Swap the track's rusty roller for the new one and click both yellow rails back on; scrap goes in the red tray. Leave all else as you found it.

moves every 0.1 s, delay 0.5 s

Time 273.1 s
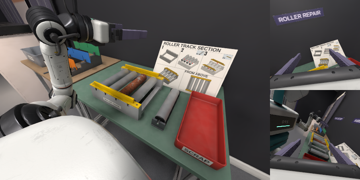C537 R571526270423519561553466577128e604573186 L498509367571510570569509428128e423571334 E548537

hold
R500497500 L500497500
R500490500e500491500 L500490500e500490500
R500482500e500482500 L500482500e501483499
R500478500e500478500 L500478500e500478500
R500477500e501478501 L500477500e498476501
R500478500e501479500 L500478500e499478501
R500484500e499483498 L500484500e502485499
R500493500e498491498 L500493500e503494497
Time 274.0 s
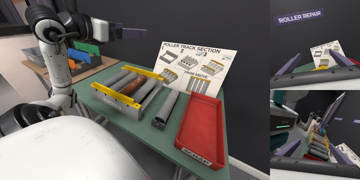C537 R571525270423519561553466577128e604573186 L498508367571510570569509428128e423571334 E548537

hold
hold
R500499500
hold
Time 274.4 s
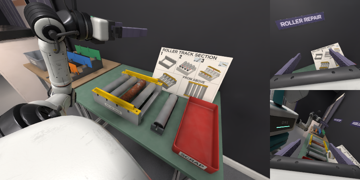C537 R571525270423519561553466577128e605573187 L498508367571510570569509428128e422570334 E548537

hold
B496500502
B488500507
B478500514
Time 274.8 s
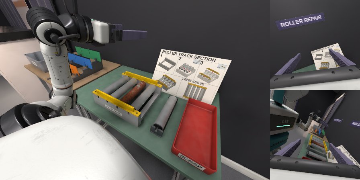C537 R571526270423519561553466577128e604573186 L498509367571510570569509428128e423571334 E548537

B468499520
L499499499 B459499525
L499499499 B452499529
L498499499 B446499533
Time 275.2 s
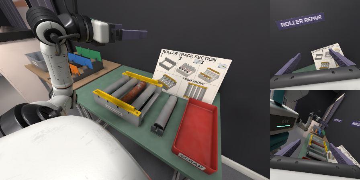C537 R571526270423519561553466577128e604573186 L498509367571511570569509428128e423571334 E548537

R499500500 B441498537
B437497539
B434497540
B434498540
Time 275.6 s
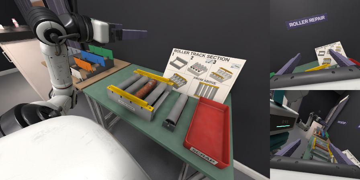C537 R571526270423519561553466577128e606573186 L498509367571510570569509428128e426571336 E548537

B435498540
B437498539
B441498537
B446498534
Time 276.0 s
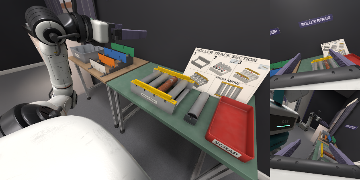C537 R571526270423519561553466577128e607573187 L498509367571510570569509428128e428571337 E548537

B452498529
B460499524
R501500500 B469499519
B478500514
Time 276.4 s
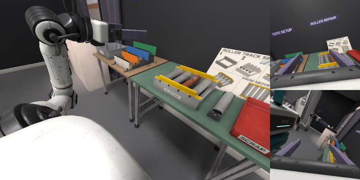C537 R571526270423519561553466577128e606573187 L498509367571510570569509428128e427571337 E548537

L502501501 B487500508
B497500505
B505500509
B511500518
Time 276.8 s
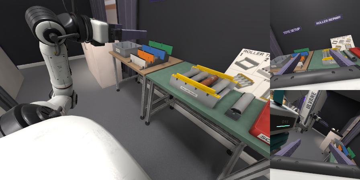C537 R571526270423519561553466577128e606573187 L498509367571510570569509428128e426571336 E548537

B516501530
B522501541
L499500501 B527501550
B531502558
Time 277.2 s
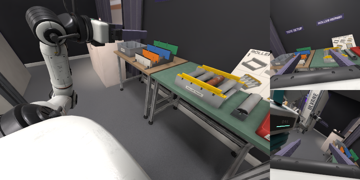C537 R571526270423519561553466577128e604573186 L498509367571510570569509428128e423571334 E548537

R500500501 B534502565
L499501501 B537502570
B540503574
B541503576
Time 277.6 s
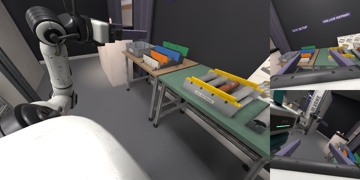C537 R571526270423519561553466577128e603573183 L498509367571510570569509428128e424571334 E548537

R499500501 B541503576
B540503574
B538503571
R500500500500500500500 B535502567
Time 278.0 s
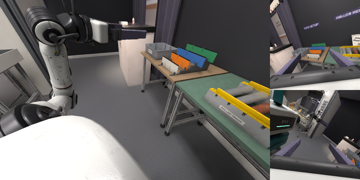C537 R571526270423519561553466577128e602573182 L498509367571510570569509428128e425571334 E548537

B532502561
B528502553
B523501544
L500500500 B518500534
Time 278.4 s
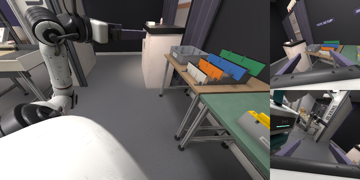C537 R571526270423519561553466578128e602573182 L498509367571510570569509428128e425571334 E548537

L501499499 B513500523
B507500512
R500500499 B502500501
R500499498 L500499499 B503500491
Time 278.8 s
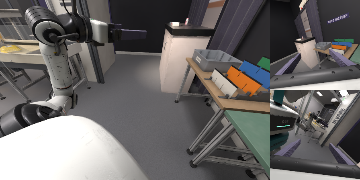C537 R571526270423519561553466578128e603573183 L498509367571510570569509428128e424571334 E548537

B508500482
B513500473
R501501500 L502501501 B517499465
B520499457
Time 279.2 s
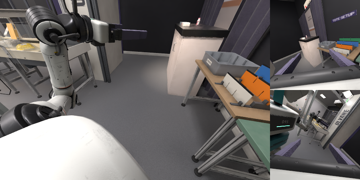C537 R571526270423519561553466578128e604573186 L498509367571511570569509428128e423571333 E548537

B523499450
R501500500 L501500500 B527499443
B529498437
B531498432
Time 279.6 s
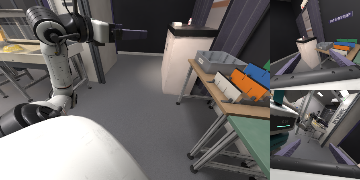C537 R571526270423519561553466577128e604573187 L498509367571510570569509428128e421571332 E548537

B533498427
B535498424
R501500500500501500500 L501500500 B536497422
B536497421
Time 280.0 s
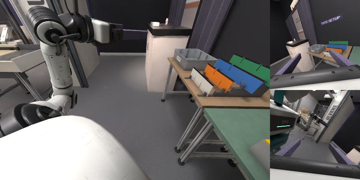C537 R572526269423519561553466577128e604573188 L499509367571510570569509428128e419570331 E548537

B536497421
B536498422
B535498425
B533498428
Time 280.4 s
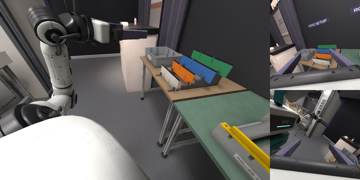C537 R572526269423519561554466577128e604573188 L499509367571510570569509428128e418570330 E548537

B531498431
B529498436
R499500500 B526498443
R499500500500499500500 B523499450
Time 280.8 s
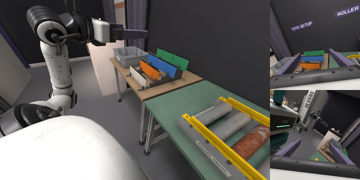C537 R572526269424519562554466577128e604573187 L499509367571510570569509428128e418570330 E548537

R499500500 B520499457
L498500500 B517500464
B512500473
B508500482
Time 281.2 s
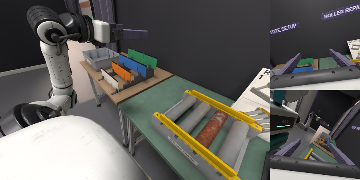C537 R572526269424519562554466577128e604573187 L499509367571510570569509428128e419570331 E548537

R498500500 L498500499 B504500491
R499500501 L499500500
hold
hold
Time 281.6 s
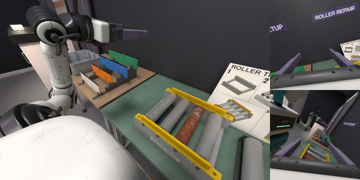C537 R572526269423519561554466577128e604573186 L499509367571510570569509428128e421570333 E548537

hold
hold
E490502
E466509
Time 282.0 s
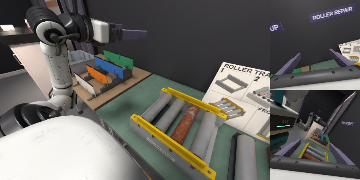C537 R571526270423519561553466577128e604573186 L498509367571510570569509428128e423571334 E548537

E433517
E402525
E382530
E378531
E392527
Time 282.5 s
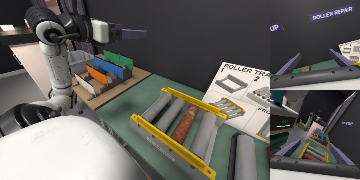C537 R571526270423519561553466578128e605573187 L497509367570510570570509429128e422571333 E547537

E421520
E455511
hold
hold
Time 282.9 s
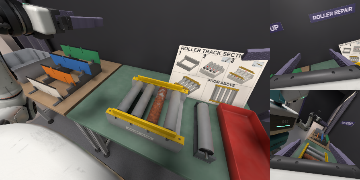C543 R552524295406519529521466592128e613571229 L449507358541510591590509458128e391569300 E526543

hold
hold
hold
hold
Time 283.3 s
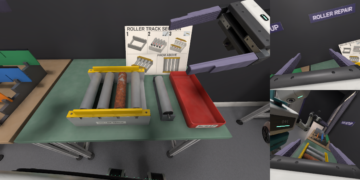C548 R524523311402519491485466593128e606569274 L404505330503510599600509496128e373567254 E504548

L503503500499502501460
L507508499498505502460
L512514498496509502460
L516520498495513503460
L520523497494515504460
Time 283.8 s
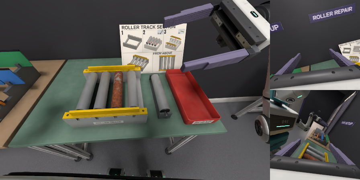C549 R522523312402519488482466592128e605569277 L402505328500510599600509499128e372567252 E502549

L522524496493515505460
L522524495493516505468
L523524494494516504500
L523524493494516504500
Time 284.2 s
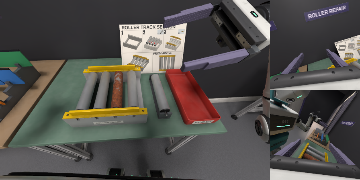C549 R522523312402519488482466592128e605569277 L406510328510515598599512488092e374570252 E502549

L524524493493516505500
L524524492493516505500
L525525491493516505500
L525525490493516505500
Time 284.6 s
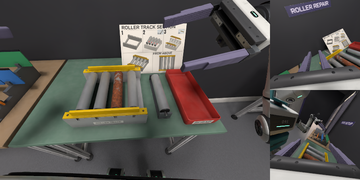C549 R522523312402519488482466592128e605569277 L415521326532525591592516463032e377575251 E502549

L525524490493516504500
L526524489493516504500
L526524488493516505500
L526524488494515505500
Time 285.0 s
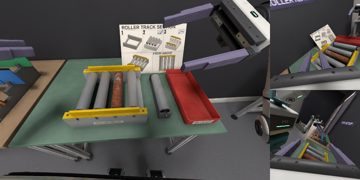C549 R522523312402519488482466592128e605569277 L426532322551537578578518441032e379578251 E502549

L527524487494515504500
L528524486493516504500
L527523486493516505500
L527523485494516505500e502497511
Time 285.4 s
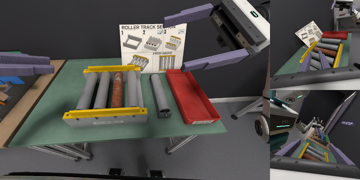C549 R522523312402519488482466592128e605569277 L438543317565548559560516422032e379579250 E502549

L528524485494516504500
L528524485494515504500
L527524486494514504500
L525524489496511503500
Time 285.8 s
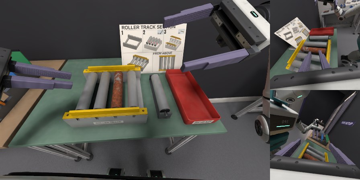C549 R522523312402519488482466592128e605569277 L450553311573558537538511408032e379578252 E502549

L521524493497507502500
L514519497
L507512499
L503506500
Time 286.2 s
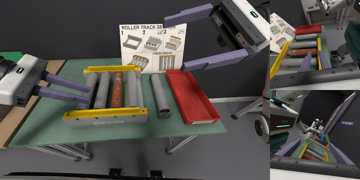C549 R522523312402519488482466592128e605569277 L462564304574566513514504401032e380577257 E502549

hold
hold
hold
L501504500
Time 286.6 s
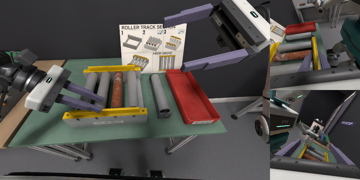C549 R522523312402519488482466592128e605569277 L470574302573568504505500400032e384579260 E502549

L502510500
L504516501
L505518501
L505516501
L503512501500501500468
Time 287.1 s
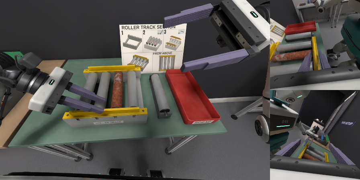C549 R522523312402519488482466592128e605569277 L471575302573568504506500400032e384580259 E502549

L501506501
L500503500
hold
L500500501
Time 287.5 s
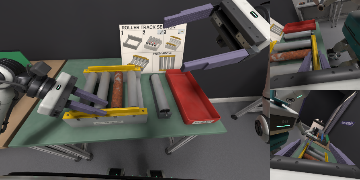C549 R522523312402519488482466592128e605569277 L472581302573568504505500400032e385583256 E502549

hold
hold
hold
hold
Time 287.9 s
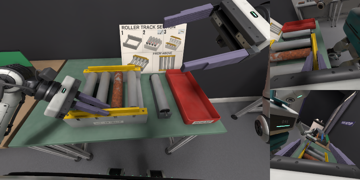C549 R522523312402519488482466592128e605569277 L473584302573568503504500400009e386584254 E502549

L500498501
L500496501
L500490500e502499508
L500484500
L500486500
L500488500
L500493499
L500497500
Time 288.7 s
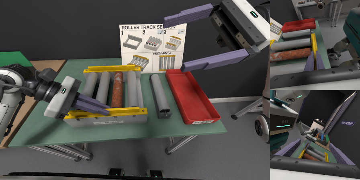C549 R522523312402519488482466592128e605569277 L473584302573568503505500400009e386584254 E502549

hold
L500500500
L499499500500499500500
L496495502500497500500
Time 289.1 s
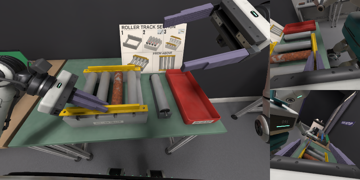C549 R522522312402519488482466592128e605569277 L473578302573568503505500400009e386582259 E502549

L491491505500494500500
L480489510500489500500
L469490515500485500500
L461494519500482500500e489498476
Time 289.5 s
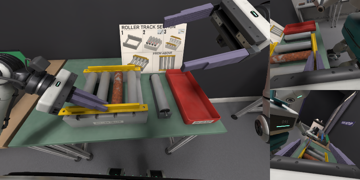C549 R522522312402519488482466592128e605569277 L473577302573568503505500400009e386582259 E502549

L456498521500481500500e493502474
L455501521500481500500e495503475
L454502521500481501500e497503479
L453501521500481501500
